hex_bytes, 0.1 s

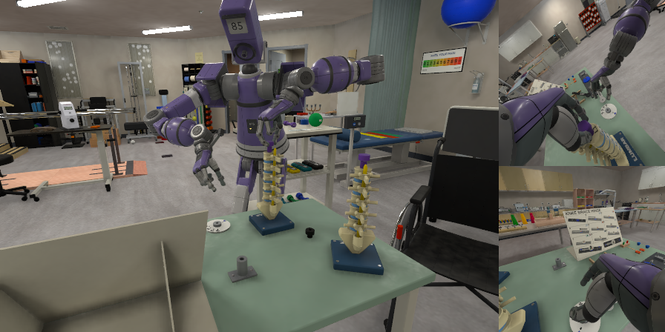R -117 321 872, 52 82 -24, -42 0 -91, 28, tips 15 17 125, 15 76 125, 6 43 74, -10 40 66. L 65 171 872, 1 100 0, 92 0 39, 17, tips 17 -31 124, 25 -64 125, 5 -63 125, -10 -43 56. Base. Camera 473, -1 28 96, 100 2 0

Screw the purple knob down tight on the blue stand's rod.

800800800800800800B3D8008008008008008008008008008008008007FC7FF801812811A13F977F180880C800800800800800800800800800800800800
